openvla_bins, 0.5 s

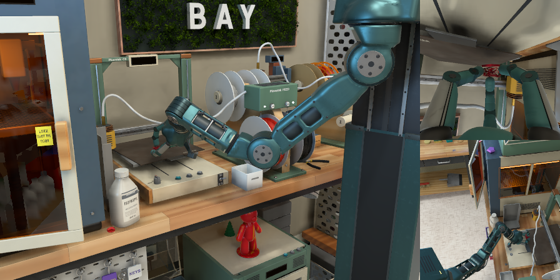R -176 18 1304, -62 39 68, -77 -15 -62, 22, tips 0 -23 153, 24 14 154, -6 3 147. Camera 1327, -2 -96 -27

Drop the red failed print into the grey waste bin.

99 142 73 127 75 81 12 128 128 128 128 128 128 128 128 128
